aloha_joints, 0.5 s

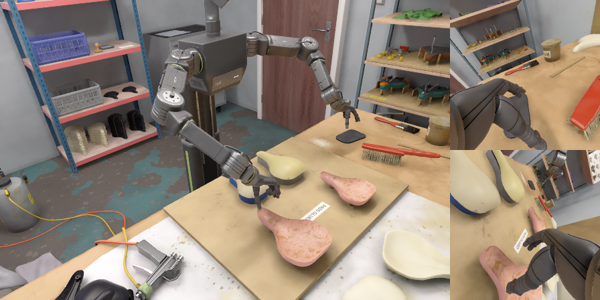R joints 77 53 -107 67 -39 41 72, 588 -311 148, 34 -3 -94, 9 100 0, 69, tips 13 -1 104, 20 80 105, 5 80 105, -8 34 55, -18 33 50. L joints 77 58 -113 91 34 -70 152, 550 431 137, 39 -1 -92, -9 -100 -2, 81, tips 13 11 103, 20 -89 104, 5 -90 105, -8 -34 56, -18 -33 50. Torso joints 891. Base. Camera 1064 -960 831, -62 60 -51, 72 69 -6
[1.351, 1.020, -1.969, 1.586, 0.595, -1.214, 2.645, 1.00, 0.013, 0.011, 0.103, 0.020, -0.089, 0.104, 0.005, -0.090, 0.105, -0.008, -0.034, 0.056, -0.018, -0.033, 0.050, 1.350, 0.925, -1.869, 1.169, -0.686, 0.707, 1.253, 0.85, 0.013, -0.001, 0.104, 0.020, 0.080, 0.105, 0.005, 0.080, 0.105, -0.008, 0.034, 0.055, -0.018, 0.033, 0.050, 0.891, 0.000, 0.000, 0.000]

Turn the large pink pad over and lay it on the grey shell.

[1.351, 1.019, -1.969, 1.585, 0.596, -1.213, 2.645, 1.00, 0.013, 0.010, 0.103, 0.020, -0.089, 0.105, 0.005, -0.089, 0.105, -0.008, -0.034, 0.055, -0.018, -0.033, 0.050, 1.209, 0.852, -1.807, 1.028, -0.623, 0.700, 1.122, 0.85, 0.013, -0.001, 0.104, 0.020, 0.080, 0.105, 0.005, 0.080, 0.105, -0.008, 0.033, 0.055, -0.018, 0.033, 0.050, 0.891, 0.000, 0.000, 0.000]
